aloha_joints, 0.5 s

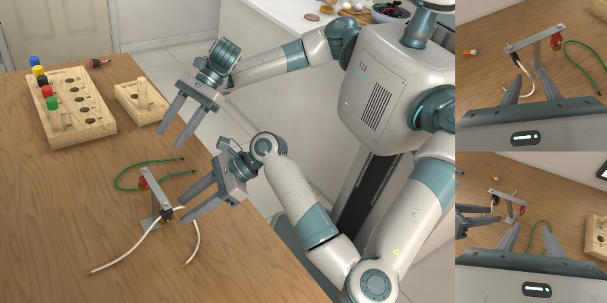R joints 57 23 -39 120 -140 99 34, 682 -69 159, 65 32 -69, 44 -90 1, 60. L joints 60 31 -61 120 -149 93 60, 687 105 71, 70 -11 -71, -15 -99 0, 50. Torso joints 646. Base. Camera 861 655 781, -33 -67 -66, -93 35 10
[1.052, 0.537, -1.060, 2.087, -2.602, 1.620, 1.049, 0.39, 0.993, 0.393, -0.685, 2.086, -2.438, 1.723, 0.587, 0.47, 0.646, 0.000, 0.000, 0.000]

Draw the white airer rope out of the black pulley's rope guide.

[1.053, 0.538, -1.059, 2.087, -2.599, 1.620, 1.048, 0.13, 0.993, 0.393, -0.685, 2.088, -2.438, 1.724, 0.588, 0.47, 0.646, 0.000, 0.000, 0.000]
